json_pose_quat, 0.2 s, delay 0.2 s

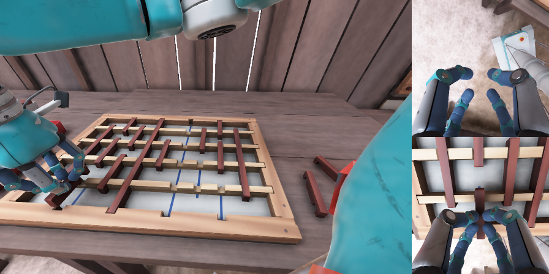R 423 11 61, 3 -6 -100, -100 4 -3, 13, tips 0 -12 122, 13 0 122, 0 14 122, -14 0 123. L 389 303 226, -1 0 -100, 41 -91 0, 31, tips 0 22 123, 22 0 123, 0 -22 123, -22 0 123. Base. Head -43 38. Camera 139 -59 278, 58 -54 -61, -68 -73 0
{"right": {"position": [0.423, 0.011, 0.061], "rotation": [0.010, 0.690, -0.723, 0.031], "gripper": 0.013, "thumb": [0.000, -0.012, 0.122], "index": [0.013, 0.000, 0.122], "middle": [0.000, 0.014, 0.122], "ring": [-0.014, 0.000, 0.123]}, "left": {"position": [0.389, 0.303, 0.226], "rotation": [0.000, -0.978, -0.209, 0.005], "gripper": 0.031, "thumb": [0.000, 0.022, 0.123], "index": [0.022, 0.000, 0.123], "middle": [0.000, -0.022, 0.123], "ring": [-0.022, 0.000, 0.123]}, "base": [0.000, 0.000, 0.000], "head": [-0.752, 0.658]}

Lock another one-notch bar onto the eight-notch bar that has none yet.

{"right": {"position": [0.423, 0.011, 0.046], "rotation": [0.009, 0.692, -0.722, 0.024], "gripper": 0.000, "thumb": [0.000, 0.010, 0.106], "index": [-0.019, 0.000, 0.096], "middle": [0.000, -0.019, 0.096], "ring": [0.020, 0.000, 0.095]}, "left": {"thumb": [0.000, 0.023, 0.123], "index": [0.023, 0.000, 0.123]}}
